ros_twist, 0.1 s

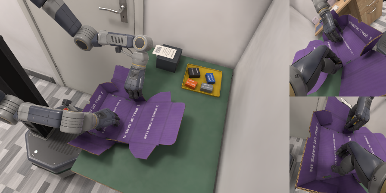R 493 -65 837, -5 4 -100, 44 90 1, 40, tips 16 18 124, 21 73 125, 5 73 124, -12 76 122, -27 78 109. L 550 101 876, 3 0 -100, -1 100 0, 0, tips 15 -37 124, 21 -48 125, 4 -50 125, -13 -50 122, -28 -50 110. Base. Camera 779 -390 1605, -19 56 -81, 94 35 2

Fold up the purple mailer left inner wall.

right_twist: {linear: {x: 0.000, y: 0.000, z: 0.000}, angular: {x: 0.00, y: 0.00, z: 0.00}}
right_gripper: {position: 0.025}
right_thumb: {thumb_x: 0.000, thumb_y: 0.000, thumb_z: 0.000}
right_index: {index_x: 0.000, index_y: 0.000, index_z: 0.000}
right_middle: {middle_x: 0.000, middle_y: 0.000, middle_z: 0.000}
right_ring: {ring_x: 0.000, ring_y: 0.000, ring_z: 0.000}
right_little: {little_x: 0.000, little_y: 0.000, little_z: 0.000}
left_twist: {linear: {x: -0.058, y: -0.009, z: -0.033}, angular: {x: 0.08, y: -0.29, z: -0.03}}
left_gripper: {position: 0.000}
left_thumb: {thumb_x: 0.000, thumb_y: 0.000, thumb_z: 0.000}
left_index: {index_x: 0.000, index_y: 0.000, index_z: 0.000}
left_middle: {middle_x: 0.000, middle_y: 0.000, middle_z: 0.000}
left_ring: {ring_x: 0.000, ring_y: 0.000, ring_z: 0.000}
left_little: {little_x: 0.000, little_y: 0.000, little_z: 0.000}
cmd_vel: {linear: {x: 0.000, y: 0.000}, angular: {z: 0.00}}
